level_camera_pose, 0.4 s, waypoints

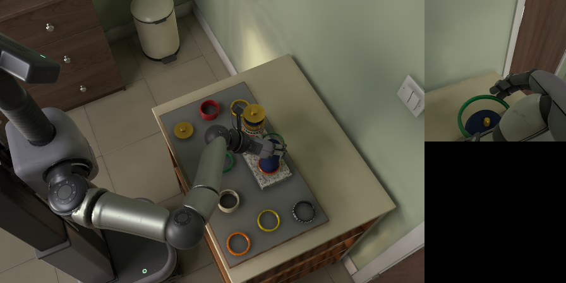R 129 1112 586, 44 74 51, 81 -8 -58, 63, tips 13 0 105, 19 75 106, 5 77 106, -8 35 50. Base. Camera 2117, -4 88 47, 100 5 0
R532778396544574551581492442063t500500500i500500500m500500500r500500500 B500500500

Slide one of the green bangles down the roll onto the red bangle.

R532797396544574551581492442049t500504501i500501500m500496500
